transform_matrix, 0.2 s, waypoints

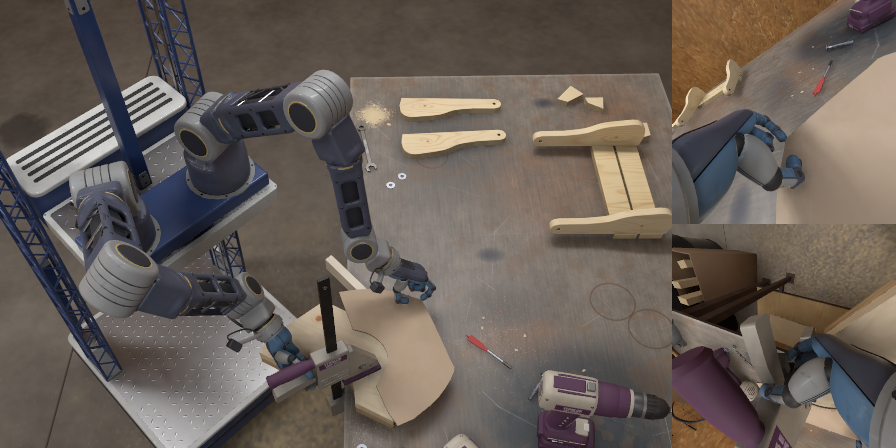R 713 -54 97, 100 8 1, 1 3 -100, 21, tips 14 16 104, 14 63 105, 5 37 57, -8 34 51. L 712 256 38, 26 -14 -96, -50 -86 -1, 15, tips 14 -20 91, 15 -58 93, 6 -38 53, -8 -36 47. Camera 1280 -451 1460, -47 41 -79, 69 72 -4
right matrix: 0.085 0.008 0.996 0.713 -0.996 0.030 0.084 -0.054 -0.029 -1.000 0.010 0.097; gripper: 0.021; thumb: 0.014 0.016 0.104; index: 0.014 0.063 0.105; middle: 0.005 0.037 0.057; ring: -0.008 0.034 0.051
left matrix: 0.826 -0.503 0.255 0.712 -0.484 -0.864 -0.139 0.256 0.290 -0.009 -0.957 0.038; gripper: 0.015; thumb: 0.014 -0.020 0.091; index: 0.015 -0.058 0.093; middle: 0.006 -0.038 0.053; ring: -0.008 -0.036 0.047

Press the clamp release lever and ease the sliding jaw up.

right matrix: 0.095 0.022 0.995 0.712 -0.993 0.075 0.093 -0.051 -0.073 -0.997 0.029 0.092; gripper: 0.007; thumb: 0.015 0.049 0.092; index: 0.017 0.031 0.093; middle: 0.005 0.037 0.054; ring: -0.009 0.035 0.048
left matrix: 0.826 -0.503 0.255 0.712 -0.483 -0.864 -0.139 0.256 0.291 -0.008 -0.957 0.039; gripper: 0.001; thumb: 0.015 -0.031 0.086; index: 0.016 -0.044 0.087
